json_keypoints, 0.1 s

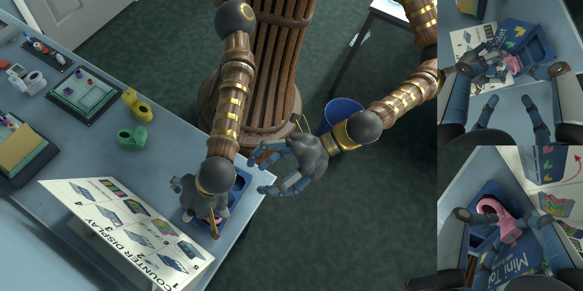R 845 -8 83, -6 -21 -98, -24 -95 22, 91, tips 0 -45 175, 31 1 177, 0 66 184, -31 0 177. L 750 154 170, 45 -69 -57, -84 -11 -53, 86, tips 0 53 179, 53 0 179, 0 -53 179, -53 0 179. Camera 1127 120 1007, -46 -12 -88, -29 96 2
{"right": {"points": [851.9, 16.9, 200.6, 858.1, 44.5, 71.4, 831.5, -60.8, 95.5], "thumb": [0.0, -45.3, 174.9], "index": [30.8, 0.7, 177.0], "middle": [0.0, 65.6, 183.8], "ring": [-30.9, 0.5, 177.1]}, "left": {"points": [696.5, 237.1, 238.6, 705.4, 148.5, 142.3, 794.5, 160.0, 198.2], "thumb": [0.0, 52.8, 178.8], "index": [52.8, 0.4, 178.5], "middle": [-0.1, -52.6, 178.8], "ring": [-52.6, 0.0, 178.7]}}

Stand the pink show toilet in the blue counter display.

{"right": {"points": [852.1, 16.7, 200.4, 858.9, 46.7, 70.7, 831.1, -63.3, 95.8], "thumb": [0.0, -44.3, 178.9], "index": [36.8, 0.7, 176.1], "middle": [0.0, 71.6, 181.9], "ring": [-36.9, 0.5, 176.1]}, "left": {"points": [696.7, 236.9, 238.4, 705.7, 148.4, 142.1, 794.8, 159.9, 198.0], "thumb": [0.0, 53.4, 178.3], "index": [53.2, 0.4, 178.6], "middle": [-0.1, -53.1, 178.9], "ring": [-53.0, 0.0, 178.9]}}
